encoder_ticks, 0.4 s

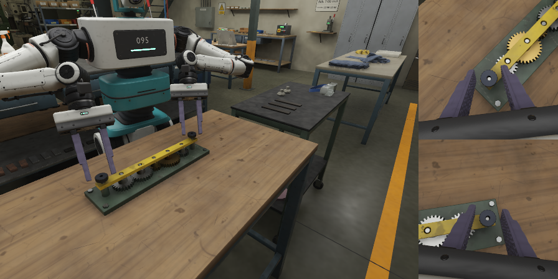R joints 46 70 -51 133 -134 83 67, 469 -310 88, 56 -9 -82, -16 -99 0, 46. L joints 68 31 -79 130 -135 86 63, 421 15 86, 49 -29 -83, -51 -86 0, 46. Torso joints 379. Base. Camera 1001 -416 443, -66 58 -48, 66 76 2
2571,2842,1467,3559,520,2990,2807,46,2827,2404,1148,3532,507,3026,2768,46,379,0,0,2048

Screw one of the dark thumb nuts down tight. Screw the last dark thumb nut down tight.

2590,2919,1502,3508,726,2860,2503,46,2864,2321,1184,3467,604,3153,2857,46,379,0,0,2048
